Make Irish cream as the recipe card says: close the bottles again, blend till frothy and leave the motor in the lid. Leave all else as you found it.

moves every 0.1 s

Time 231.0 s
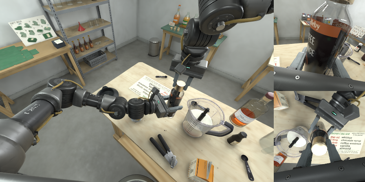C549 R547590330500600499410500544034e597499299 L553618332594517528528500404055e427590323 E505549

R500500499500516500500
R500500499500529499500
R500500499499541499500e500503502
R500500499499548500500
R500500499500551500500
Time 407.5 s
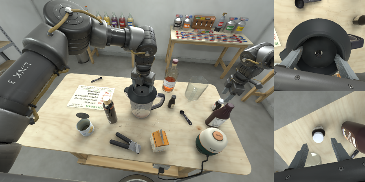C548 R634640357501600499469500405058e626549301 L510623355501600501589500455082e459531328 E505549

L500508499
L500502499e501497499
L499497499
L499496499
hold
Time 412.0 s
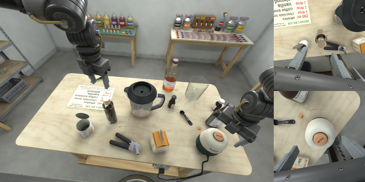C548 R593627296500600500561500421109e645533277 L463592336500600499589499455060e408504313 E505549

R500532501
R500532500
R500525500
R500517500
R500510499
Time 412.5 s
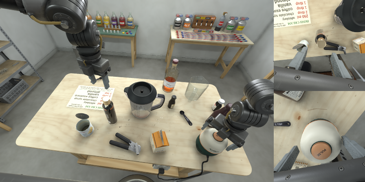C549 R593641296499600500561500421109e644542280 L463592336500600499589499455060e408504313 E505549

R500504499
R500501500
hold
R500500500500500500492
hold
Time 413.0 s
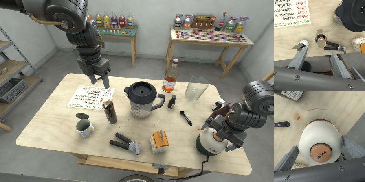C548 R593642296500600500561500421109e644543280 L463592336500600499589499455060e408504313 E505549

hold
R499499500500500500492
hold
hold
hold
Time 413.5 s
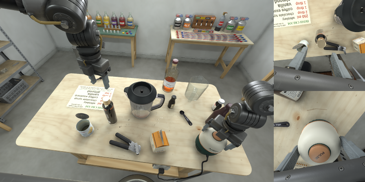C548 R593642296500600500561500421099e644543280 L463592336500600499589499455060e408504313 E505549

R499499500500500500492
hold
hold
R500492501
R500482502
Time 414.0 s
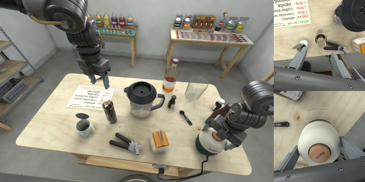C549 R593642296500600499561500421099e644543280 L463592336500600499589499455060e408504313 E505549

R500465504
R500448506e501465488
R500440512e499460487
R500440517501499500500e496462488
R499443523501497500500e494464491
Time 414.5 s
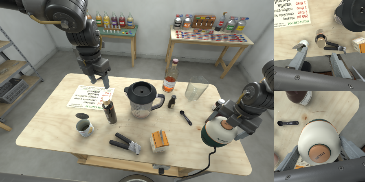C548 R594619300500600499562499421099e644527276 L463592336500600499589499455060e408504313 E505549

R499446527501494500500e491466494
R498447532501490500500e485463498
R496450534501487500500e479461502 L499500500
R492451538501484500500e474463507
R488454539501482500500e470468512
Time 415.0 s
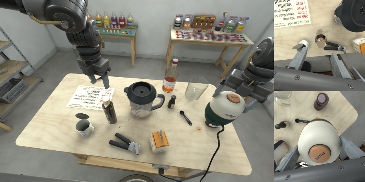C549 R592594316500600499575500434099e635509275 L463592336500600499589499455060e408504313 E505549

R483458541501479500500e463466514
R480462542501477500500e458468517
R474467542501475500500e455474521
R467471540501473500500e452480523
R460476536501471500500e449484524
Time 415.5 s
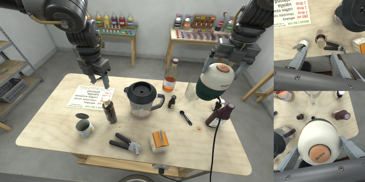C549 R581576337499600499596500471099e614495285 L463592336500600499589499455060e408504313 E505549

R455480532501470500500e448488522
R449484528501470500500e446491521
R447488524501471499500e447496520
R445492518501472499500e450499517
R444494514501472500500e450499513
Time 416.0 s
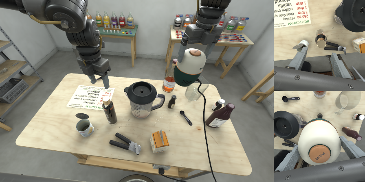C549 R556570351500600500598500522099e588492296 L463592336500600499589499455060e408504313 E505549

R443497510500473501500e450500509
R443499507500474500500e449502507
R441502504501474500500e449503505
R442504501501476500500e452505503
R444508499501479500500e455508503
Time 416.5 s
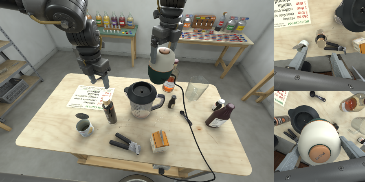C549 R526572355500600500577501563099e562494300 L463592336500600499589499455060e408504313 E505549

R450512497501484500500e460511503
R463519497500491500500e473513504
R477522497500496500500
R492517499
R499511498
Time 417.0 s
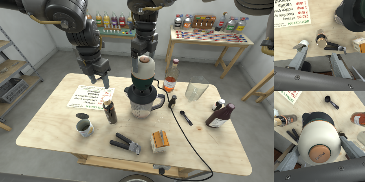C549 R510582355500600500566500575099e550500303 L463592336501600499589499455060e408504313 E505549

R502504498
hold
hold
hold
hold
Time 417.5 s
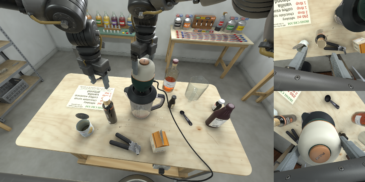C549 R510584354500600500566500575099e550501304 L463592336501600499589499455060e408504313 E505549

hold
hold
R501496498
hold
R500496498
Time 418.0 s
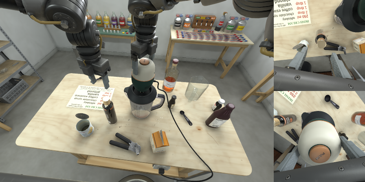C549 R510584354500600500566500575099e550501304 L463592336500600499589499455060e408504313 E505549

hold
hold
R500498498
R500500497
R500504496
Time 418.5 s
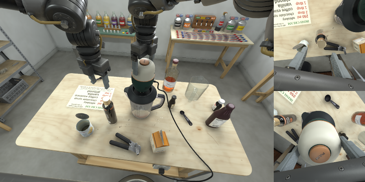C549 R510584354500600500566500575099e551501304 L463592336500600499589499455060e408504313 E505549

R499506496
R499508497
R500509498
R501509499
R501509499
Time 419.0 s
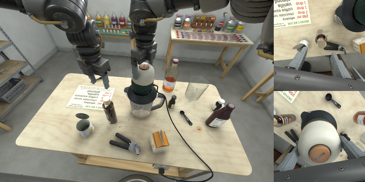C549 R510590353500600500566500575099e552504306 L463592336501600499589499455060e408504313 E505549

R500508499
R500507499
R500504499
R500503498
R501503498
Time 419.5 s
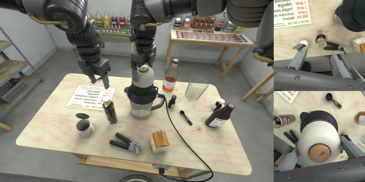C548 R509593354500600501567500575099e553506307 L463592336501600499589499455060e408504313 E505549

hold
hold
R502503498499500500511
R501505498
hold
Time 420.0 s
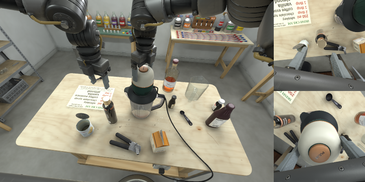C548 R509593354499600500567500575104e553506307 L463592336501600499589499455060e408504313 E505549

R501504499
hold
R500495500
R500487500
R500476500
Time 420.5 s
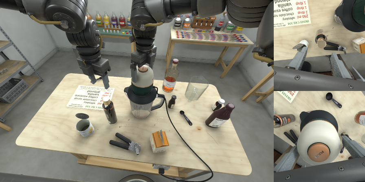C549 R509592353500600500567500575110e552506307 L463592336500600499589499455060e408504313 E505549

R500468500
R500467500
R500473500
R500484500
R500493501
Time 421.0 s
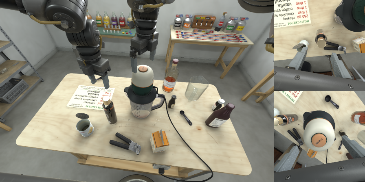C548 R510579354500600500567500575110e550499303 L463592336500600499589499455060e408504314 E505549

hold
R500500500500500500492
hold
R500500499500500500492
R500500500500500500492
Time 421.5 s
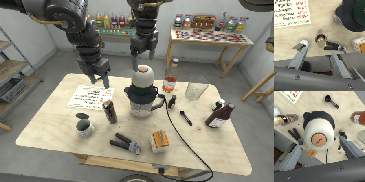C548 R509578354500600500567500575097e550499302 L463592336500600499589499455060e408504313 E505549

R500500500500500500492
R500500500500500500492
R501500500500500500492
R501500500500500500492
R500500500500500500492
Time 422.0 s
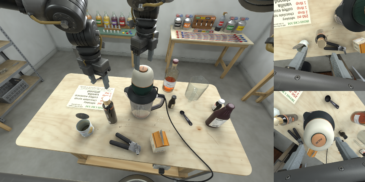C549 R510579354500600500567500575078e550499302 L463592336500600499589499455060e408504313 E505549

R500500500500500500492
R500500499500500500492
R500500500500500500492
R500500500500500500492
R500500500500500500492
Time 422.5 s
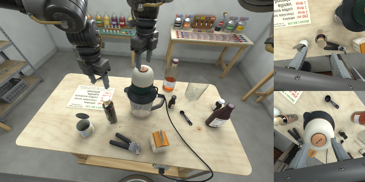C548 R510579354500600500567500575057e550499302 L463592336500600499589499455060e408504313 E505549

R500500499500500500492
R500499499500500500492
R500499500500500500492
R500500500500500500492
R500500500500500500492
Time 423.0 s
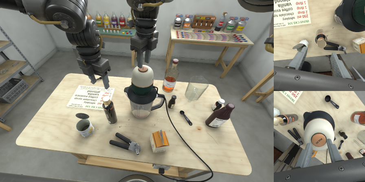C548 R509579354500600500567500575038e550499302 L463592336500600499589499455060e408504313 E505549

R500500500500500500492
R501500500501500500492
R501500499500500500492
R500499499500500500492
R500499500500500500492
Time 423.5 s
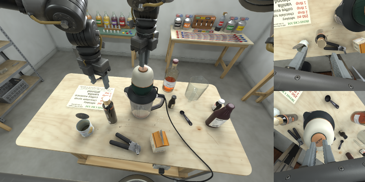C548 R510579354500600500567500575017e550499302 L463592336500600499589499455060e408504313 E505549

R500500500500500500492
R500500500500500500494
R500500500500500500497
R500500500500500500497
hold
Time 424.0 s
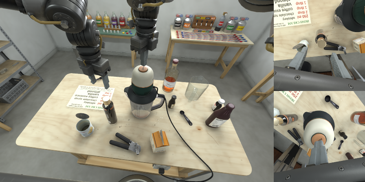C548 R510579354500600500567500575000e550499302 L463592336500600499589499455060e408504313 E505549

hold
hold
hold
hold
R500500500
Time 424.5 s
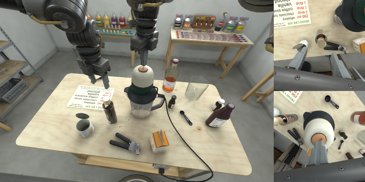C548 R510579354500600500567500575000e550499302 L463592336500600499589499455060e408504313 E505549

hold
hold
R500503500
R500507500
R500510500
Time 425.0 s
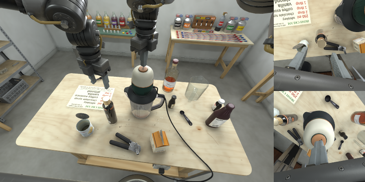C548 R509580354500600500567500575000e550499303 L463592336501600499589499455060e408504313 E505549

R500511500
R500511500
R500510499
R500508499
R500507500
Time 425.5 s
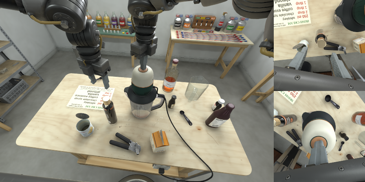C548 R509584354500600500567500575000e551502305 L463592336500600499589499455060e408504314 E505549

hold
hold
hold
hold
hold
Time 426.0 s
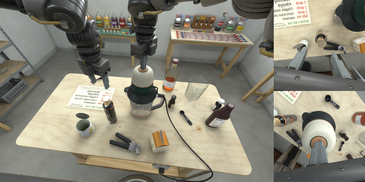C548 R509584354500600500567500575000e551502305 L463592336500600499589499455060e408504314 E505549

hold
hold
hold
hold
hold
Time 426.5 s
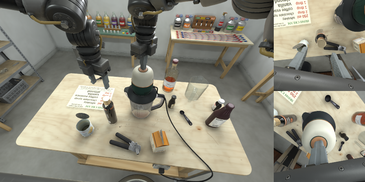C548 R509584354500600500567500575000e551502305 L463592336500600499589499455060e408504314 E505549

hold
hold
hold
hold
hold
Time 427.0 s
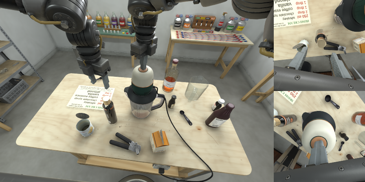C548 R509584354500600500567500575000e551502305 L463592336500600499589499455060e408504314 E505549

hold
hold
hold
hold
hold
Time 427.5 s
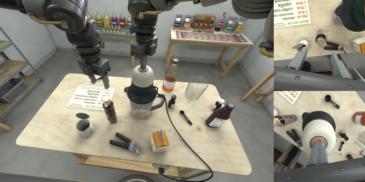C548 R509584354500600500567500575000e551502305 L463592336500600499589499455060e408504314 E505549

hold
hold
hold
hold
hold
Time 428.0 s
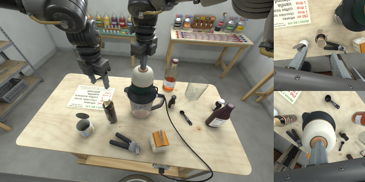C548 R509584354500600500567500575000e551502305 L463592336500600499589499455060e408504314 E505549

hold
hold
hold
hold
hold
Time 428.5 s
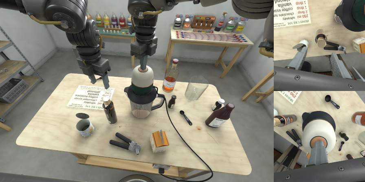C548 R509584354500600500567500575000e551502305 L463592336500600499589499455060e408504314 E505549

hold
hold
hold
hold
hold
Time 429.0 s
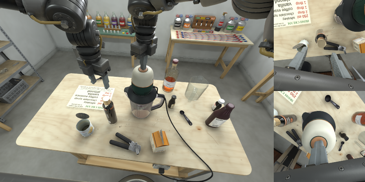C548 R509584354500600500567500575000e551502305 L463592336500600499589499455060e408504314 E505549

hold
hold
hold
hold
hold
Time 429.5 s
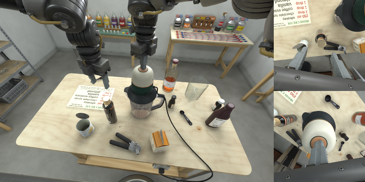C548 R509584354500600500567500575000e551502305 L463592336500600499589499455060e408504314 E505549

hold
hold
hold
hold
hold
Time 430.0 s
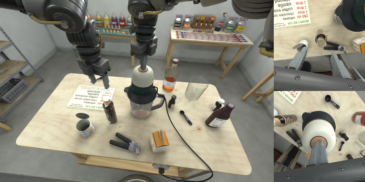C548 R509584354500600500567500575000e551502305 L463592336500600499589499455060e408504314 E505549

hold
hold
hold
hold
hold
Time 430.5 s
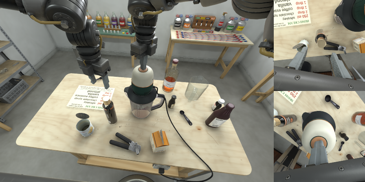C548 R509584354500600500567500575000e551502305 L463592336500600499589499455060e408504314 E505549

hold
hold
hold
hold
hold
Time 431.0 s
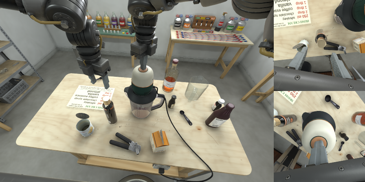C548 R509584354500600500567500575000e551502305 L463592336500600499589499455060e408504314 E505549

hold
hold
hold
hold
hold
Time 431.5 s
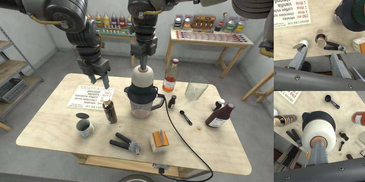C548 R509584354500600500567500575000e551502305 L463592336500600499589499455060e408504314 E505549

hold
hold
hold
hold
hold
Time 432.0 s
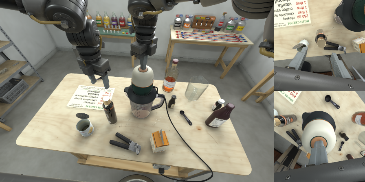C548 R509584354500600500567500575000e551502305 L463592336500600499589499455060e408504314 E505549

hold
hold
hold
hold
hold
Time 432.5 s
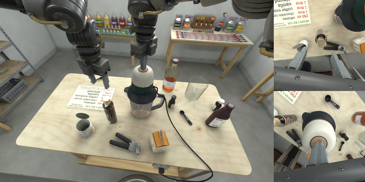C548 R509584354500600500567500575000e551502305 L463592336500600499589499455060e408504314 E505549

hold
hold
hold
hold
hold
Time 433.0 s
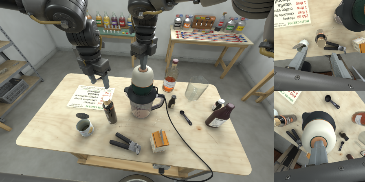C548 R509584354500600500567500575000e551502305 L463592336500600499589499455060e408504314 E505549

hold
hold
hold
hold
hold
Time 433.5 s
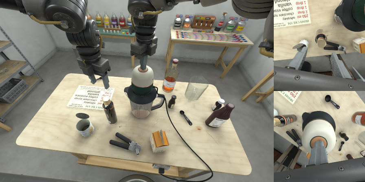C548 R509584354500600500567500575000e551502305 L463592336500600499589499455060e408504314 E505549

hold
hold
hold
hold
hold
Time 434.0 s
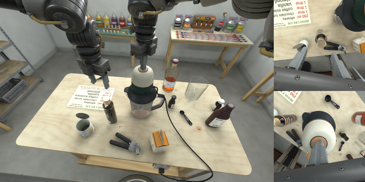C548 R509584354500600500567500575000e551502305 L463592336500600499589499455060e408504314 E505549

hold
hold
hold
hold
hold
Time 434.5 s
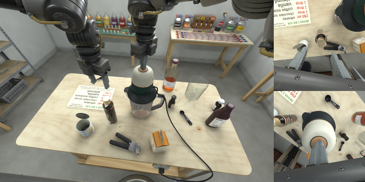C548 R509584354500600500567500575000e551502305 L463592336500600499589499455060e408504314 E505549

hold
hold
hold
hold
hold
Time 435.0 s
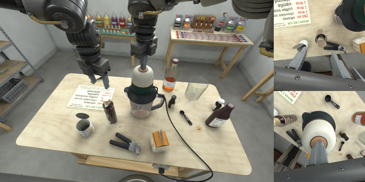C548 R509584354500600500567500575000e551502305 L463592336500600499589499455060e408504314 E505549

hold
hold
hold
hold
hold
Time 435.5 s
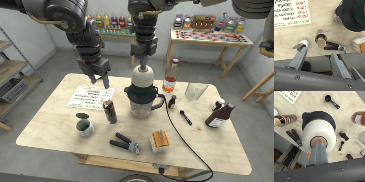C548 R509584354500600500567500575000e551502305 L463592336500600499589499455060e408504314 E505549

hold
hold
hold
hold
hold
